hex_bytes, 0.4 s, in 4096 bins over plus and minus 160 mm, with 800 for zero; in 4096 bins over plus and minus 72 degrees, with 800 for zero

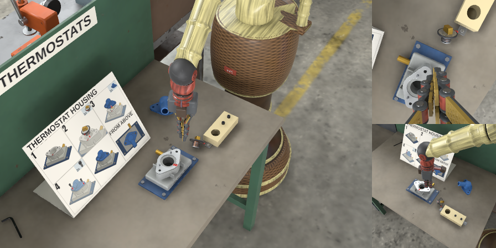R -22 1249 1100, -1 100 0, 99 1 -13, 0. Camera 1405, -1 74 67, 100 1 0

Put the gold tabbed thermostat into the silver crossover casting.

8E883D80B7E879188CB26
